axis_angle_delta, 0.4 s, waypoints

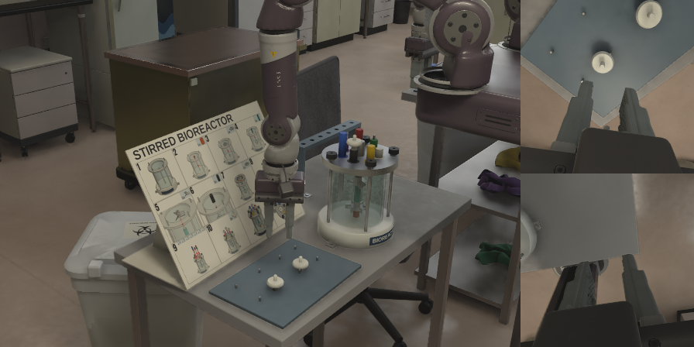R 357 -275 314, 0 0 -100, 1 -100 0, 30. L 313 356 146, 0 -1 -100, -81 -59 0, 29. Base. Camera -426 1274 782, 60 -69 -40, -76 -65 0

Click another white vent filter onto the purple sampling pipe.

right position: 0.0 0.0 0.0
left position: 0.1 0.9 -7.9; rotation: 0.97 -0.24 0.00 0.6
base: 0.0 0.0 0.0
